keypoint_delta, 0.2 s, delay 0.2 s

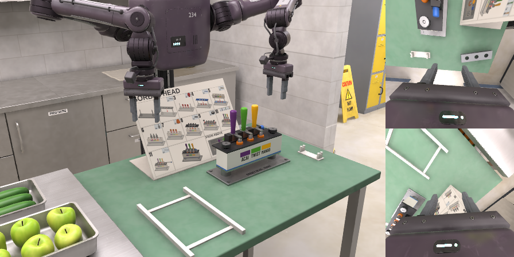R -150 362 1054, 0 100 0, -98 0 18, 60. L 315 387 1375, 0 100 0, -57 0 82, 60. Base. Camera 604, -1 36 93, 100 2 0

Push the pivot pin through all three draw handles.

done
